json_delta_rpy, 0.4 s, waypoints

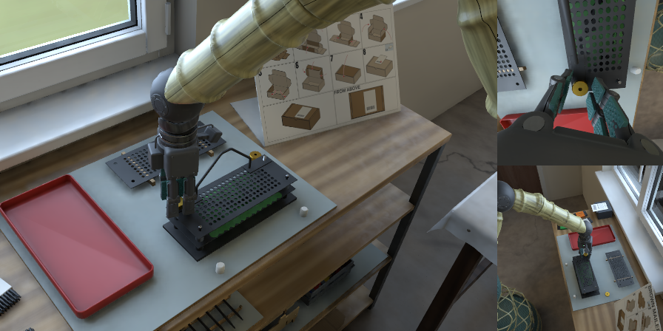R 730 -125 92, 0 0 -100, -81 59 0, 36. Base. Camera 283 406 798, 37 -65 -66, -82 -57 9

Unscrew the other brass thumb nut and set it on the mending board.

{"arm": {"position": {"x": -0.1, "y": 0.7, "z": 0.4}, "rotation": {"roll": 0.0, "pitch": -0.1, "yaw": 0.0}, "grip": 0.00}}
